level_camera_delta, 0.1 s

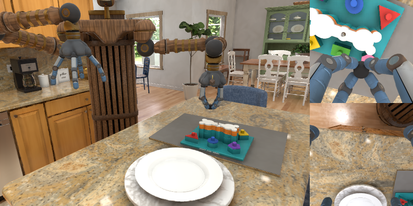R -352 191 968, 0 100 0, 98 0 20, 195, tips 0 -110 179, 109 0 179, 0 109 179, -109 0 179. L 274 352 1039, -1 100 1, -86 0 -51, 24, tips 0 21 179, 22 0 178, 0 -23 179, -22 0 178. Base. Camera 543, -1 31 95, 100 3 0

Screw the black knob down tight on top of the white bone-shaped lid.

R500500500500500500500m500500500r500500500 L516489461499482500485t500488494i484500491m500519490r517500491 B500500500
